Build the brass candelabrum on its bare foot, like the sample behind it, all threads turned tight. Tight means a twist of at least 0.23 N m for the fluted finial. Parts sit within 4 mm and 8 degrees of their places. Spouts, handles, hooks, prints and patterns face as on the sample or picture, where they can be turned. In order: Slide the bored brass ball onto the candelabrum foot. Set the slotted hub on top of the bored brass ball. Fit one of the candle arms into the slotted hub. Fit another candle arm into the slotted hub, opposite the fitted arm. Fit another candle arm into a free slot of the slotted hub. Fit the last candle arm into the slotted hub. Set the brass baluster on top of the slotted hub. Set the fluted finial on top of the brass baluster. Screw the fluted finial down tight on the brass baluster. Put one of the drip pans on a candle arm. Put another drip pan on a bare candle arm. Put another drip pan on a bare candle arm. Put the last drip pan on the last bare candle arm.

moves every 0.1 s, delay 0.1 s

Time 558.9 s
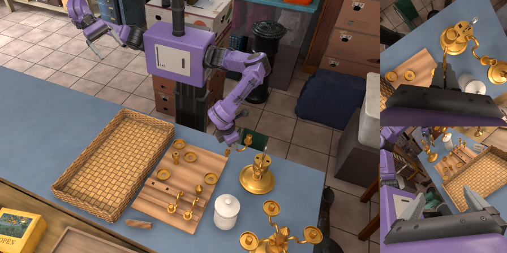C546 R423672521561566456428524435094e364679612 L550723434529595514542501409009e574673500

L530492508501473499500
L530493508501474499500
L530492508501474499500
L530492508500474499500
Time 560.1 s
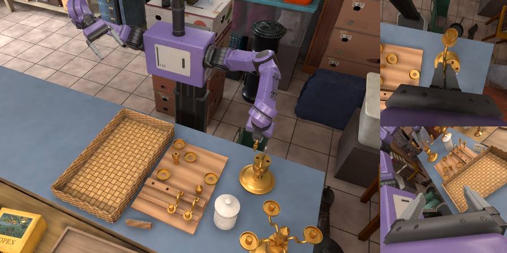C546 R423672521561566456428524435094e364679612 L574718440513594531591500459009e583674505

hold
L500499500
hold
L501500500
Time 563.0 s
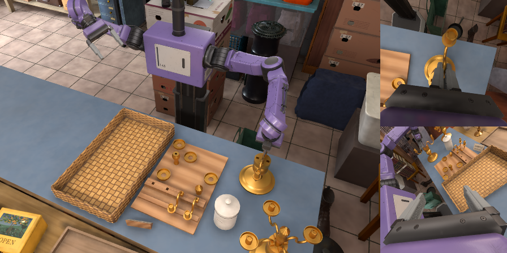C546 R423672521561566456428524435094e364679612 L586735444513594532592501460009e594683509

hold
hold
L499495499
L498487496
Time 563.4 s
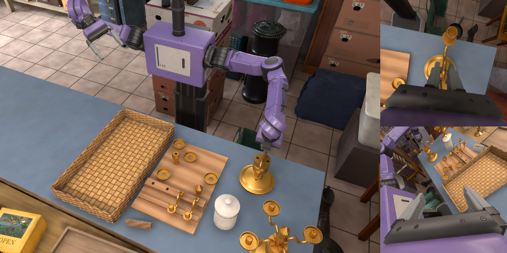C546 R423672521561566456428524435094e364679612 L586736443513594532592501460021e594684508

L495473493499501500500
L491459490499504500500
L485453492499509500500
L480455498500516500500
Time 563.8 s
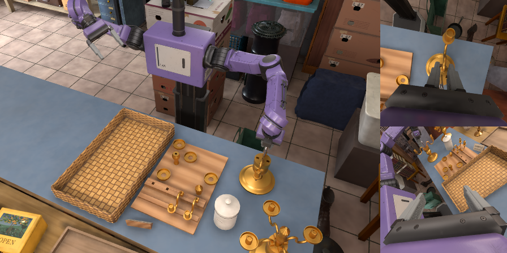C546 R423672521561566456428524435094e364679612 L584727441514594531591501459021e591680507

L477463506500521500500
L477472511500524500500
L477477514500525500500
L477480514500526500500
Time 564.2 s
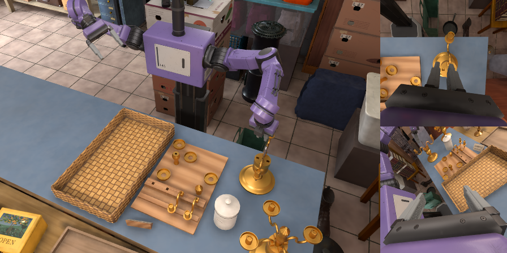C546 R423672521561566456428524435094e364679612 L577716443520594527580500440021e587673508

L477481514500526501500
L476483512500526501500
L476486510500526501504
L476489507500525500500
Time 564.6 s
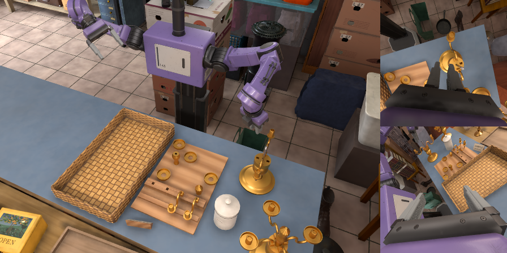C546 R423672521561566456428524435094e364679612 L570710447526594520560500420021e588668512

L477493504500525500500
L476495501500525501500
L476499498500526501500
L476501496500526501500
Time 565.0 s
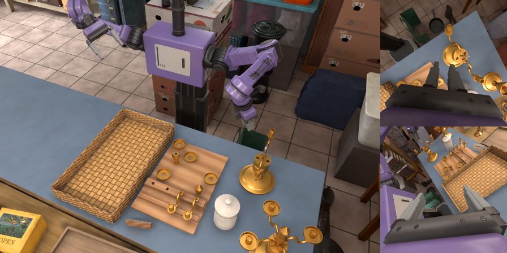C546 R423672521561566456428524435094e364679612 L563708448531594512536501407025e587666513

L476504494500526500500
L476506492500526501500
L476509489500526501500
L476512487500526501500
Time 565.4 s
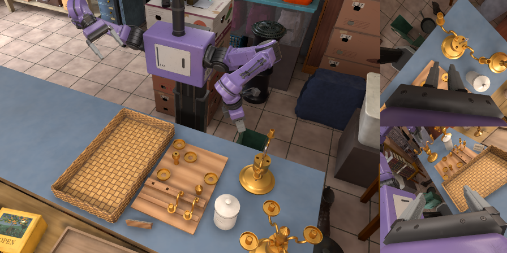C546 R423672521561566456428524435094e364679612 L555709446532595503508501400025e586666512

L476514485500525501500
L475516484500525501500
L475517483500525501500
L475518482500526501500
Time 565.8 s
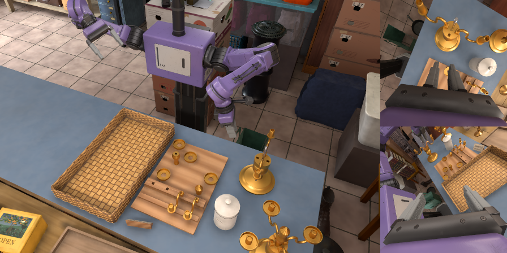C546 R423672521561566456428524435094e364679612 L548713441531595495481501402025e584667509

L475519481500526501500
L476519481499526501500
L475519481499526501500
L475519481499526501500
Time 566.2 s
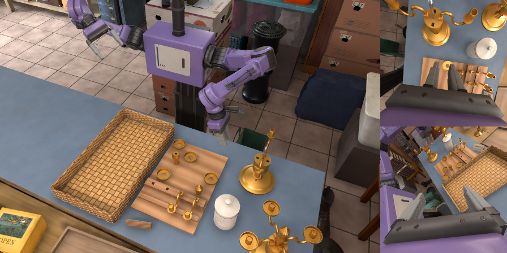C546 R423672521561566456428524435094e364679612 L540719435528595487455501411025e581669506

L475519481500526501500
L475520481500526501500
L475520481500526501500
L475520481500526501500
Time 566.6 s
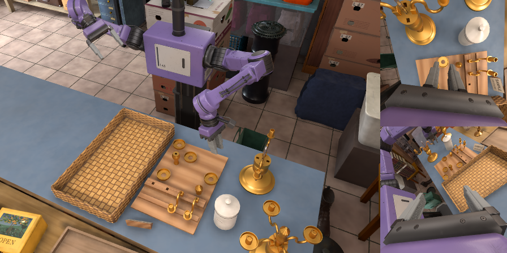C546 R423672521561566456428524435094e364679612 L532725429523595480432501427025e578672502

L475519481500526501500
L475519481500526501500
L474519481500526501500
L474520482500525500500
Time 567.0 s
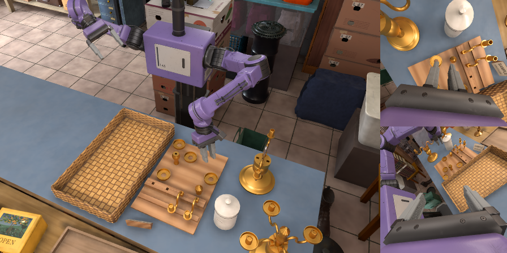C546 R423672521561566456428524435094e364679612 L524731423516595475414501449025e574675499

L474520482500525500500
L474519482500526500500
L474519482500526501500
L474519482500526501500
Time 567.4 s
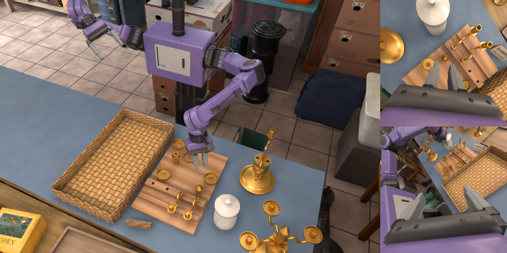C546 R423672521561566456428524435094e364679612 L515738417507596472402501478025e568679494

L475520482500526501500
L475519482500526500500
L475519483500526500500
L474519483500526500500
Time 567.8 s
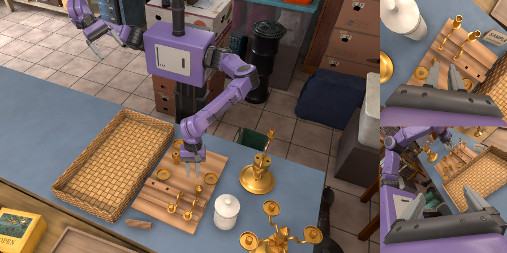C546 R423672521561566456428524435094e364679612 L509744412500596471400501502025e563682492

L475519484500525501500
L476518484501524501500
L479516486500520501500
L484512489500516500500
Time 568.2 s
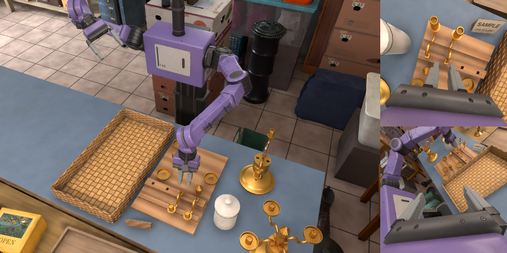C546 R423672521561566456428524435094e364679612 L501749407492596473404500529025e556687489

L490508493500511500500
L495504497
hold
hold
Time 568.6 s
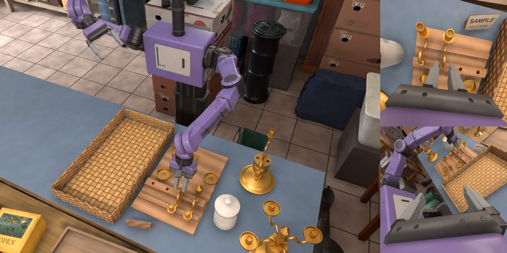C546 R423672521561566456428524435094e364679612 L497752404489596475408500540025e551691487

hold
hold
L499507498
L498515496
L497523494
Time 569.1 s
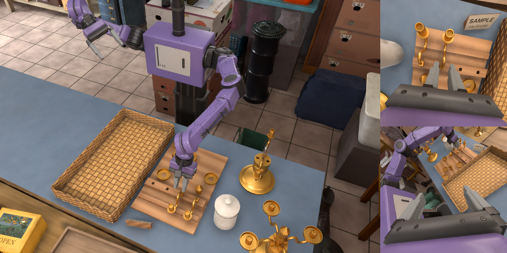C546 R423672521561566456428524435094e364679612 L497754404489596475409500540025e550692487

L497526492
L497524493
L498520494
L499513497
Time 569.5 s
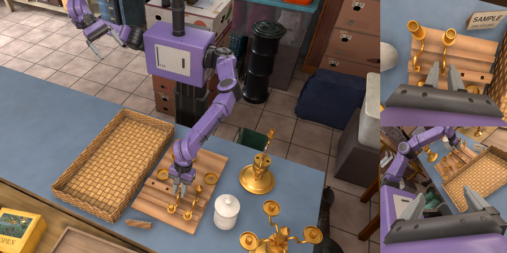C546 R423672521561566456428524435094e364679612 L496760402489596475409500540025e547696486

L500506499500500500500
L500502500
hold
hold
L500500500500500500475
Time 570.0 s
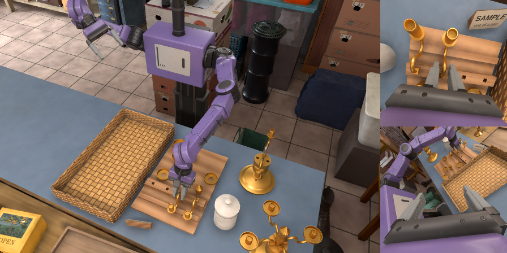C546 R423672521561566456428524435094e364679612 L496763401489596475409500540025e545698486

hold
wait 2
L500498500
L500492500
L499483499
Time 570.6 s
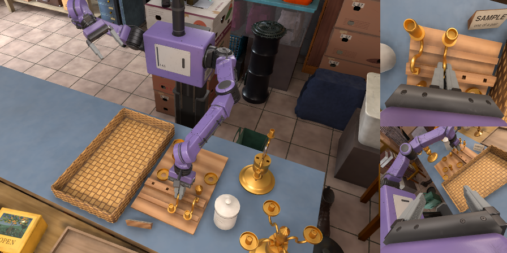C546 R423672521561566456428524435094e364679612 L496763401489596475409500540009e545698486

L499471499
L500463500
L506452502500503500500
L513446506500507500500
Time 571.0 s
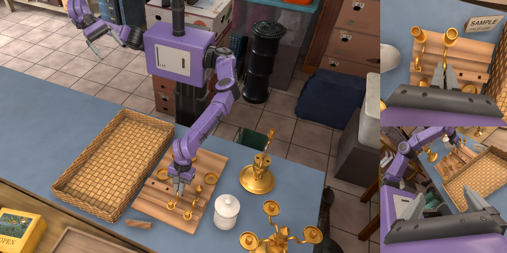C546 R423672521561566456428524435094e364679612 L496755401489596475409500541009e545695486

L524449512500514501500
L532459518500519501500
L539469522500523501500
L542476523500524501500
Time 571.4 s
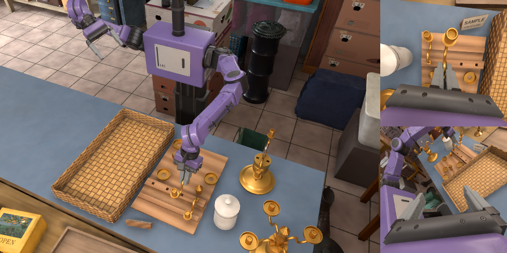C546 R423672521561565456428524435094e364679612 L503740404485596477415500553009e553687488

L543479523500525501500
L542481524500525502500
L542481524500525502500
L542481524500525502500
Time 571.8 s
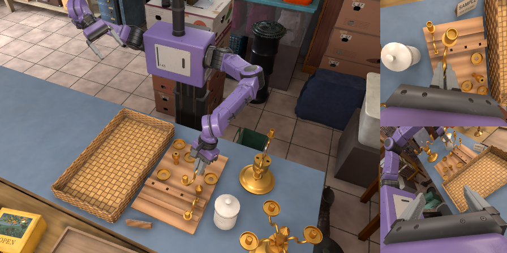C546 R423672521561566456428524435094e364679612 L517732413477596482434499576009e573684495

L543480524499525501500
L543480524499526501500
L543481524500526501500
L543481524500526501500
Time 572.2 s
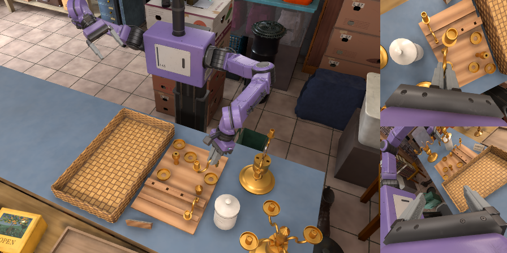C546 R423672521561566456428524435094e364679612 L529727419473595487454499589009e582683499

L543481524500525501500
L544481524500525501500
L544480524500525501500
L544480524500525501500
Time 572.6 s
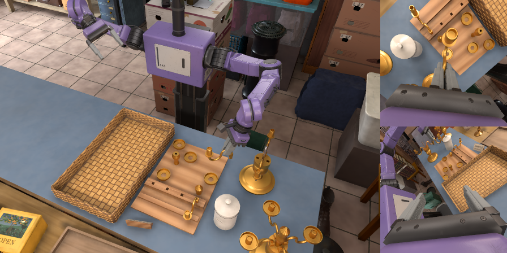C546 R423672521561566456428524435094e364679612 L542721426469595494480499598009e590684505

L544480524500525501500
L544481524500525501500
L544480524500525501500
L544481524500525501500
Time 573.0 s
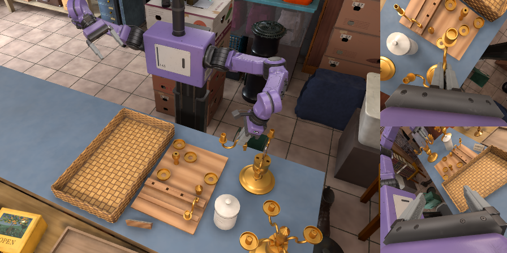C546 R423672521561566456428524435094e364679612 L556715434467595502506500600009e596684510

L542481523500524501500
L539483521500522501500
L531486517500518501500
L523490512500513501500
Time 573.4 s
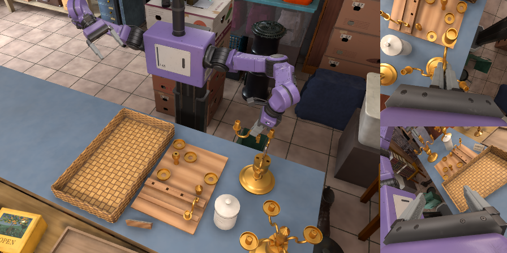C546 R423672521561566456428524435094e364679612 L569709441468594510531501595009e599683514

L513494507
L507497504501504500500
hold
hold
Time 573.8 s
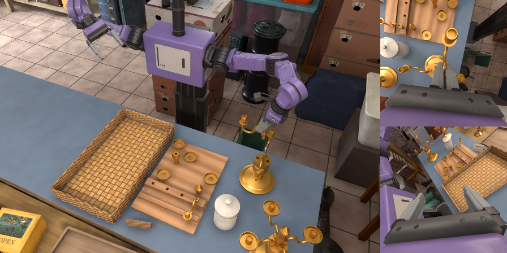C546 R423672521561566456428524435094e364679612 L573708443468594513539500592009e599682516

L500499500
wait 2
L498505498
L497513495
L495525489
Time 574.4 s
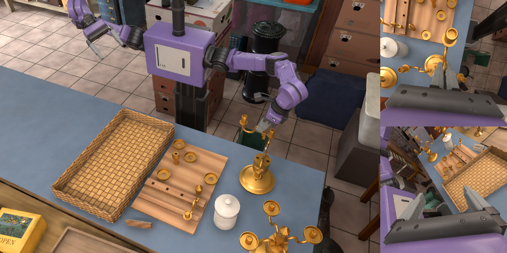C546 R423672521561566456428524435094e364679612 L573708443468594514540500592009e599681515

L494535485499500501500
L494542485
L495545488499499501500
L497542493
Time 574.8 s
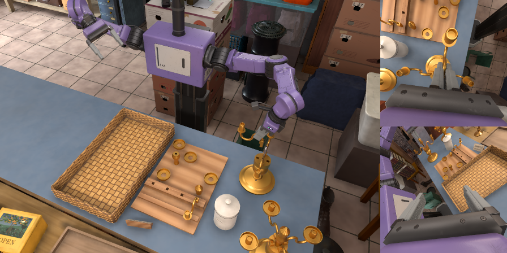C546 R423672521561566456428524435094e364679612 L572717440468594514540500592009e598684513

L498535497
L499526499
L500518500
L500510500
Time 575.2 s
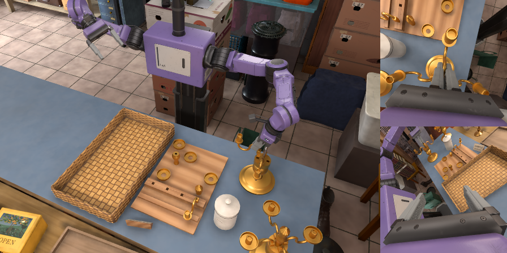C546 R423672521561566456428524435094e364679612 L571729438468594513539501592009e600689513

hold
hold
hold
hold
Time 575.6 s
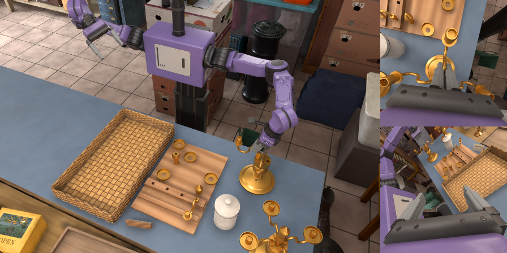C546 R423672521561566456428524435094e364679612 L571732438468594513539501592009e600690513

L500504500
L500508500
L500512500
L500512500
hold
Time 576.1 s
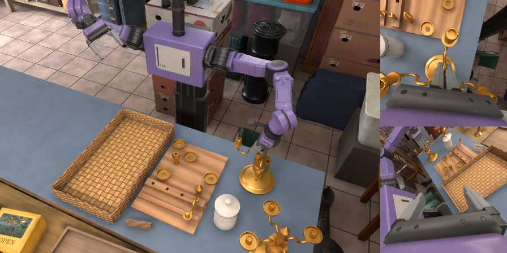C546 R423672521561566456428524435094e364679612 L571734437468594513539501592009e600691513

hold
hold
L500500501
hold
hold
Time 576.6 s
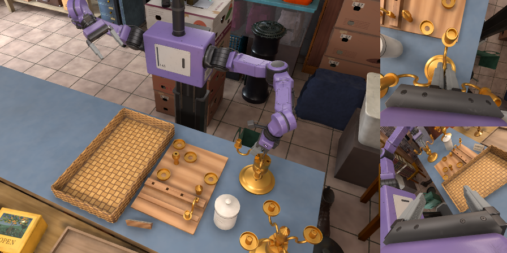C546 R423672521561566456428524435094e364679612 L571736438468594513539501592009e601691513

L500500500500500500512
hold
hold
hold
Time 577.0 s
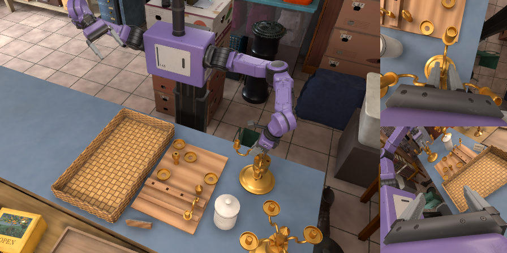C546 R423672521561566456428524435094e364679612 L571736438468594513539501592021e601691513

L500499500
L503492499
L505483497
L507469493500498500500
